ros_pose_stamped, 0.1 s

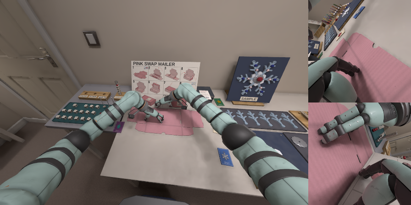R 652 0 31, 34 4 -94, -9 100 0, 81, tips 13 -11 103, 18 86 105, 4 90 105. L 541 61 12, 4 -2 -100, 1 100 -2, 81, tips 11 11 103, 17 -88 105, 1 -92 104. Base. Camera 180 10 535, 70 8 -71, 10 -99 -2
right_pose: {position: {x: 0.6518, y: 0.0004, z: 0.0310}, orientation: {x: -0.046, y: 0.984, z: 0.010, w: 0.173}}
right_gripper: {position: 0.0806}
right_thumb: {thumb_x: 0.0133, thumb_y: -0.0105, thumb_z: 0.1032}
right_index: {index_x: 0.0178, index_y: 0.0857, index_z: 0.1053}
right_middle: {middle_x: 0.0040, middle_y: 0.0902, middle_z: 0.1047}
left_pose: {position: {x: 0.5412, y: 0.0605, z: 0.0120}, orientation: {x: 0.005, y: 1.000, z: -0.009, w: 0.022}}
left_gripper: {position: 0.0806}
left_thumb: {thumb_x: 0.0110, thumb_y: 0.0111, thumb_z: 0.1028}
left_index: {index_x: 0.0173, index_y: -0.0880, index_z: 0.1046}
left_middle: {middle_x: 0.0006, middle_y: -0.0922, middle_z: 0.1040}
base: {forward: 0.0000, left: 0.0000, turn_left: 0.000}

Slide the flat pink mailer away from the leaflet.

right_pose: {position: {x: 0.6524, y: 0.0001, z: 0.0302}, orientation: {x: -0.045, y: 0.984, z: 0.009, w: 0.173}}
right_thumb: {thumb_x: 0.0127, thumb_y: -0.0100, thumb_z: 0.1036}
right_index: {index_x: 0.0180, index_y: 0.0894, index_z: 0.1038}
right_middle: {middle_x: 0.0030, middle_y: 0.0891, middle_z: 0.1057}
left_pose: {position: {x: 0.5139, y: 0.0612, z: 0.0064}, orientation: {x: 0.005, y: 1.000, z: -0.001, w: 0.016}}
left_thumb: {thumb_x: 0.0126, thumb_y: 0.0106, thumb_z: 0.1031}
left_index: {index_x: 0.0178, index_y: -0.0893, index_z: 0.1036}
left_middle: {middle_x: 0.0036, middle_y: -0.0904, middle_z: 0.1053}
base: {forward: 0.0001, left: -0.0001, turn_left: 0.000}
